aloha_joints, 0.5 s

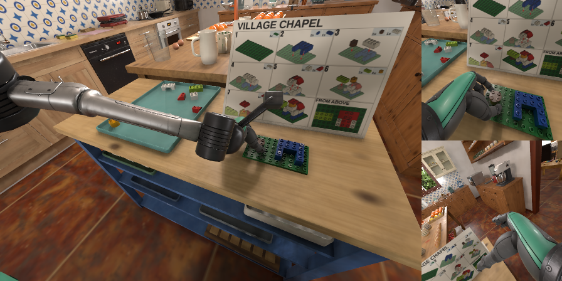R joints 43 109 32 119 -89 82 -65, 466 -318 425, 72 43 -54, 50 -86 -1, 96, tips 15 -12 123, 21 106 124, 4 106 125, -13 107 122, -28 104 102. L joints 127 40 -114 126 -139 63 -39, 549 8 23, 24 -53 -81, -91 -41 -1, 21, tips 19 -22 124, 17 -71 126, 7 -45 62, -10 -43 56, -22 -41 51. Torso joints 108. Base. Head 16 26. Camera 228 25 337, 68 25 -69, 26 -96 -9
[2.223, 0.692, -1.996, 2.208, -2.427, 1.098, -0.677, 0.22, 0.019, -0.022, 0.124, 0.017, -0.071, 0.126, 0.007, -0.045, 0.062, -0.010, -0.043, 0.056, -0.022, -0.041, 0.051, 0.757, 1.903, 0.553, 2.077, -1.555, 1.433, -1.134, 1.00, 0.015, -0.012, 0.123, 0.021, 0.106, 0.124, 0.004, 0.106, 0.125, -0.013, 0.107, 0.122, -0.028, 0.104, 0.102, 0.108, 0.000, 0.000, 0.000, 0.278, 0.453]

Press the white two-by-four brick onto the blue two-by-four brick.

[2.249, 0.708, -1.977, 2.215, -2.382, 1.114, -0.695, 0.27, 0.016, -0.018, 0.124, 0.015, -0.075, 0.126, 0.006, -0.043, 0.073, -0.010, -0.041, 0.064, -0.022, -0.040, 0.056, 0.757, 1.902, 0.553, 2.078, -1.555, 1.433, -1.134, 1.00, 0.015, -0.012, 0.123, 0.021, 0.106, 0.124, 0.004, 0.106, 0.125, -0.013, 0.107, 0.122, -0.028, 0.104, 0.102, 0.108, 0.000, 0.000, 0.000, 0.275, 0.454]
